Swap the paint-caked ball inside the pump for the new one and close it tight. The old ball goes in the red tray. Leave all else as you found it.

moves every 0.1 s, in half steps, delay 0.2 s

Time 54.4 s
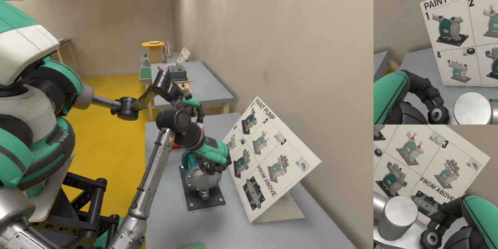C533 R515602352497599513598500521025t515527624i524568625m506567624r491540559l479540553e457599276 L505601407511599491431501428025t514472624i524432625m506431625r491460559l479461553e434590452

R502496500502448500500t503526491r500501499l500501499 L499492504498446500500r500499499l500499499e527378499
R500490500500462498500 L499488506500460500500e518412491
R500480500500482498500 L501478506500482500500e507448495
R498474500r500501499l500501499 L499472506t503474491r500499499l500499499e500466502
R496468499 L497466508e495462507
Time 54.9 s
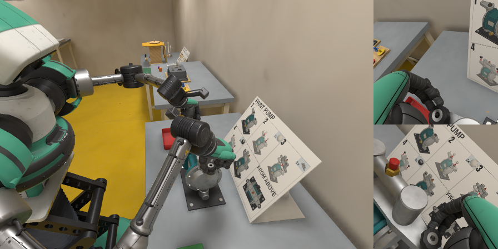C533 R515601351492599511581500559025t515527624i524568625m506567624r490542557l479541552e457597274 L505600407513599496467501406025t515473624i523433625m506432625r490459557l479460552e440564453

R480468488500508500500 L478468508500506500500e484456519
R456474472500518500500 L453474510500516500500e466454541
R432492459500528500500 L426492513500528502500e446462561
R415514454500538502500 L408516514500538502500e432484573
R418550460500546502500 L410550512500544502500e428512572
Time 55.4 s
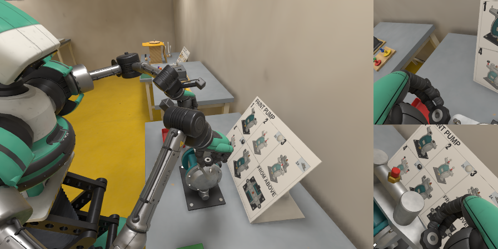C533 R509594347494599512585499553025t515527624i524568625m506567624r490542556l478542551e454596269 L499593409514599495460501408025t516473624i524433625m506432625r490458556l478459551e433553461

R436584474498550502500 L428580503500548502500
R455608490498548502500 L452604493499550504500
R469622502498546502500 L472618489499548504500
R479624506498540500500 L482620487500542502500e470544521
R480620507500536500500 L486616487500538500500e477540512
